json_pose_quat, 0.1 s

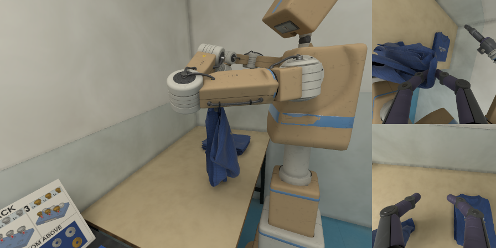R 542 -219 441, 64 4 -77, 6 -100 0, 54, tips 0 -36 146, 0 35 147. L 344 37 482, 22 -67 -70, 22 -67 71, 2, tips 0 8 146, 0 -11 147. Base. Camera 32 858 692, 48 -82 -31, -87 -48 -9
{"right": {"position": [0.542, -0.219, 0.441], "rotation": [0.011, -0.939, -0.028, -0.342], "gripper": 0.054, "thumb": [0.000, -0.036, 0.146], "index": [0.000, 0.035, 0.147]}, "left": {"position": [0.344, 0.037, 0.482], "rotation": [0.380, 0.911, 0.147, 0.061], "gripper": 0.002, "thumb": [0.000, 0.008, 0.146], "index": [0.000, -0.011, 0.147]}, "base": [0.000, 0.000, 0.000]}

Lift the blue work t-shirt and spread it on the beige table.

{"right": {"thumb": [0.000, -0.035, 0.146]}, "left": {"rotation": [0.380, 0.911, 0.148, 0.060], "gripper": 0.000, "thumb": [0.000, -0.018, 0.132], "index": [0.000, 0.025, 0.125]}}
